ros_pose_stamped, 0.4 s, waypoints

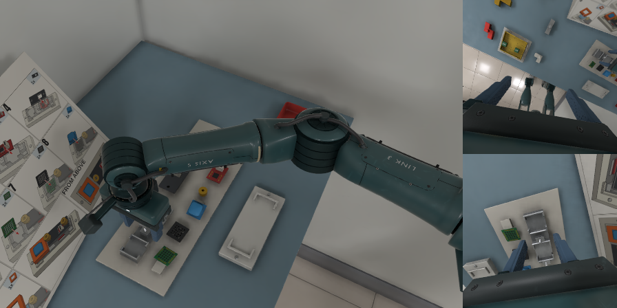R 605 -244 43, 0 0 -100, 96 -26 0, 53. L 507 88 329, 0 0 -100, 0 -100 0, 110. Base. Camera 393 62 739, 10 -59 -80, -98 -22 4
right_pose: {position: {x: 0.6053, y: -0.2443, z: 0.0428}, orientation: {x: -0.794, y: -0.607, z: -0.002, w: 0.000}}
right_gripper: {position: 0.0527}
left_pose: {position: {x: 0.5071, y: 0.0883, z: 0.3287}, orientation: {x: -1.000, y: 0.000, z: -0.001, w: 0.000}}
left_gripper: {position: 0.1100}
base: {forward: 0.0000, left: 0.0000, turn_left: 0.000}

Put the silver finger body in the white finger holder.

right_pose: {position: {x: 0.6064, y: -0.2400, z: 0.0208}, orientation: {x: -0.793, y: -0.609, z: -0.002, w: 0.002}}
left_pose: {position: {x: 0.5074, y: 0.0885, z: 0.3286}, orientation: {x: -1.000, y: 0.000, z: -0.001, w: 0.000}}
base: {forward: -0.0002, left: 0.0001, turn_left: 0.000}
